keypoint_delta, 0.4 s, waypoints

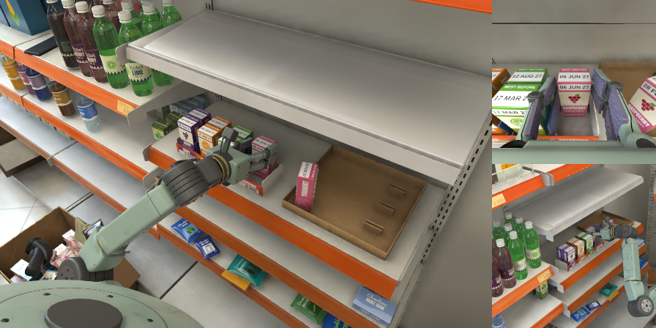R 11 550 672, 58 29 76, 79 0 -61, 58. Base. Camera 1417, -2 67 75, 100 4 0

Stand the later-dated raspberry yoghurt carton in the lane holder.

R482482474515502496514501480 B499500500
